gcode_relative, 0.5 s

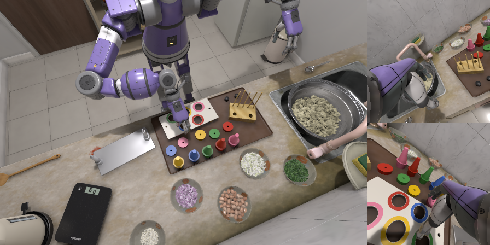R 436 -86 73, 0 0 -100, 100 5 0, 91, tips 15 -7 125, 24 100 125, 6 100 125, -10 40 66. L 333 401 267, 0 0 -100, -100 -7 0, 60, tips 15 -9 124, 24 -85 126, 6 -85 125, -10 -40 66. Base. Camera 806 -199 855, -42 13 -90, 34 94 -2

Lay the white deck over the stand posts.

T1 G91 G1 X-3.5 Y37.9 Z-5.8 A0.2 B0.1 C1.9 S91.2
T2 G91 G1 X0.0 Y0.0 Z0.0 A0.0 B0.0 C0.0 S60.5
